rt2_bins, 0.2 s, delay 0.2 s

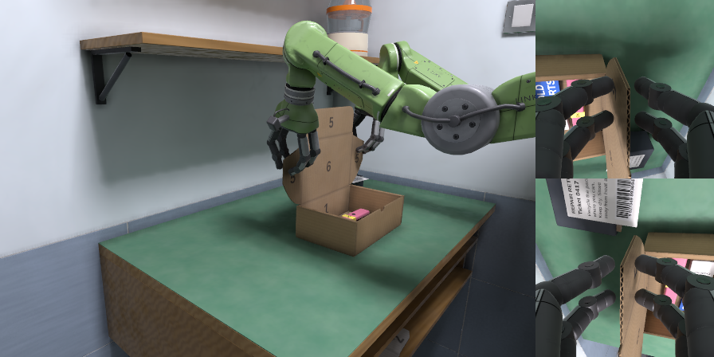R 607 -151 187, 26 20 -95, -97 3 -25, 17, tips 18 -16 147, 18 17 147, -18 17 146, -18 -17 147. L 601 156 186, 26 -20 -95, 97 7 25, 18, tips 19 16 147, 18 -18 146, -18 -18 146, -18 18 146. Base. Camera 97 794 366, 65 -72 -26, -74 -67 1

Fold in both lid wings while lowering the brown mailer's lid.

0 128 128 128 128 128 128 249 128 130 128 128 126 128 128 126 128 128 130 128 128 128 128 128 128 128 246 128 126 128 128 130 128 128 130 128 128 126 128 128 128 128
